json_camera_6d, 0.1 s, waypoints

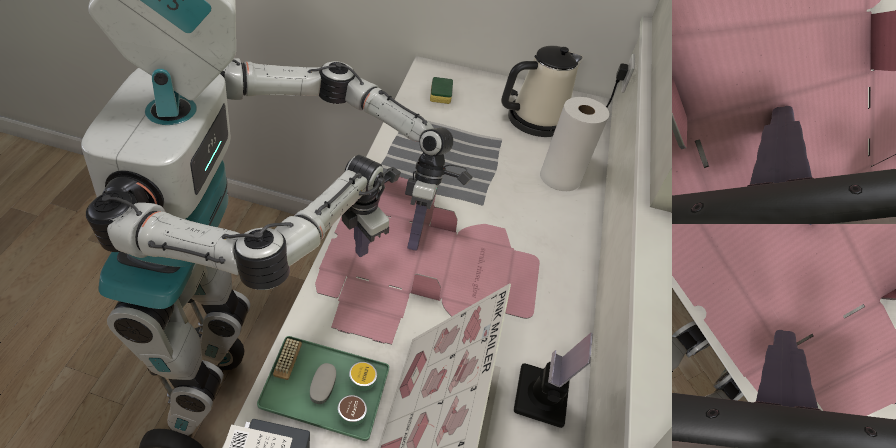R 59 58 1482, 2 61 79, 54 66 -52, 0. L 189 49 1580, -16 92 36, -25 32 -91, 0. Base. Camera 1179, 4 -69 -72
{"right": {"position": [0.059, 0.058, 1.482], "rotation": [0.842, -0.436, 0.318, 0.539, 0.663, -0.519], "gripper": 0.000}, "left": {"position": [0.189, 0.049, 1.580], "rotation": [0.955, 0.238, -0.178, -0.250, 0.320, -0.914], "gripper": 0.000}, "base": [0.000, 0.000, 0.000]}

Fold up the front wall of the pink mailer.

{"right": {"position": [0.033, 0.042, 1.504], "rotation": [0.700, -0.537, 0.470, 0.714, 0.552, -0.431], "gripper": 0.000}, "left": {"position": [0.188, 0.060, 1.590], "rotation": [0.954, 0.242, -0.176, -0.250, 0.323, -0.913], "gripper": 0.000}, "base": [0.000, 0.000, 0.000]}
